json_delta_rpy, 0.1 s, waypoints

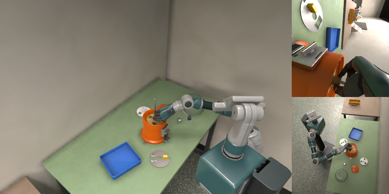R 581 -47 1012, 79 26 -56, -32 95 -1, 7, tips 15 30 124, 15 62 125, 6 44 66, -9 40 59, -21 40 53. Base. Camera -162 555 1910, 64 -46 -61, -59 -81 -1

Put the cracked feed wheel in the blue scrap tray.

{"arm": {"position": {"x": -0.1, "y": 0.3, "z": 8.4}, "rotation": {"roll": 0.3, "pitch": 0.1, "yaw": 0.1}, "grip": 0.00, "thumb": {"thumb_x": 1.1, "thumb_y": 16.5, "thumb_z": -5.1}, "index": {"index_x": 2.1, "index_y": -15.7, "index_z": -5.2}, "middle": {"middle_x": 0.0, "middle_y": 0.0, "middle_z": -3.0}, "ring": {"ring_x": -0.1, "ring_y": 0.8, "ring_z": -1.6}, "little": {"little_x": 0.0, "little_y": 1.0, "little_z": -2.0}}, "base": {"forward": 0.3, "left": 0.0, "turn_left": 0.0}}
